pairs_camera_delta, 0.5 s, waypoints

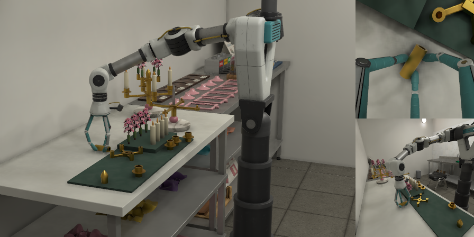R -315 122 2277, 0 97 26, -41 23 -88, 31, tips 0 -21 200, 19 12 200, -19 12 200. Base. Camera 728, 0 -97 -26

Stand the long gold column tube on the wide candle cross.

position x=+0 y=+0 z=+0 grip=-23 thumb thumb_x=+0 thumb_y=+15 thumb_z=-5 index index_x=-12 index_y=-10 index_z=-5 middle middle_x=+12 middle_y=-9 middle_z=-5 | base forward=+0 left=+0 turn_left=+0.0
